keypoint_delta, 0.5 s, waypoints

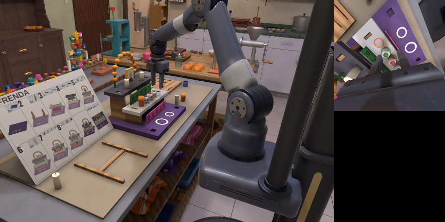R -31 416 1148, 0 100 0, 71 0 -70, 43. Base. Camera 595, 2 44 90, 100 -4 0

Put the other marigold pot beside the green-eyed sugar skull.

R610549647504500508499500491 B500500500
